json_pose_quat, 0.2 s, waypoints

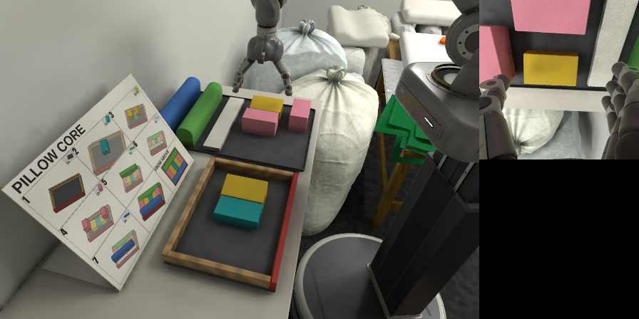R 443 -369 1013, 0 0 -100, 95 -33 0, 151, tips 0 -88 176, 30 86 178, 0 86 178, -30 86 178. Base. Camera 597 624 1572, -6 -74 -66, -100 7 2
{"arm": {"position": [0.443, -0.369, 1.013], "rotation": [0.002, -0.814, -0.580, 0.000], "gripper": 0.151, "thumb": [0.000, -0.088, 0.176], "index": [0.030, 0.086, 0.178], "middle": [0.000, 0.086, 0.178], "ring": [-0.030, 0.086, 0.178]}, "base": [0.000, 0.000, 0.000]}

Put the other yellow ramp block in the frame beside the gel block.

{"arm": {"position": [0.440, -0.382, 1.007], "rotation": [-0.001, -0.815, -0.579, 0.001], "thumb": [0.000, -0.088, 0.175], "index": [0.030, 0.086, 0.179]}}
